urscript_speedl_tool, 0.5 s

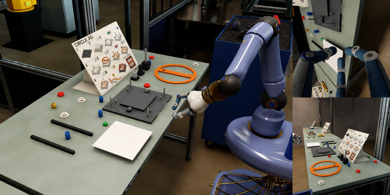R 128 637 908, -66 68 32, 35 65 -68, 20, tips 0 -19 146, 15 9 146, -15 9 146. Base. Camera 747, 0 53 85, 100 0 0

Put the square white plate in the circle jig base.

speedl(in_tool([-0.122, 0.079, 0.033, 0.28, -0.11, -0.40]), a=5)
rq_move(216)
set_thumb([0.000, 0.000, 0.000])
set_index([0.000, 0.000, 0.000])
set_middle([0.000, 0.000, 0.000])
set_base([0.000, 0.000, 0.000])
